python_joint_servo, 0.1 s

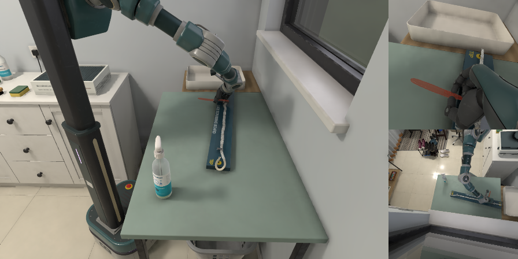R joints 35 53 -69 59 -50 35 134, 496 -305 22, -21 39 -90, 94 33 -8, 1, tips 19 34 107, 20 56 108, 6 45 63, -10 43 56, -22 42 51. Torso joints 896. Base. Camera -494 -846 638, 67 46 -58, 56 -83 -1
arm.servo_j([0.605, 0.928, -1.213, 1.028, -0.881, 0.612, 2.333])
arm.gripper.move(0.001)
arm.move_thumb(0.019, 0.034, 0.107)
arm.move_index(0.020, 0.056, 0.108)
arm.move_middle(0.006, 0.045, 0.063)
arm.move_ring(-0.010, 0.043, 0.056)
arm.move_little(-0.022, 0.042, 0.051)
torso.move(0.896)
base.move(0.000, 0.000, 0.000)

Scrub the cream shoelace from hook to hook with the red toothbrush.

arm.servo_j([0.525, 1.003, -1.178, 1.106, -0.830, 0.597, 2.283])
arm.gripper.move(0.000)
arm.move_thumb(0.021, 0.049, 0.098)
arm.move_index(0.022, 0.041, 0.098)
arm.move_ring(-0.010, 0.044, 0.056)
arm.move_little(-0.021, 0.041, 0.051)
base.move(0.000, 0.000, 0.001)
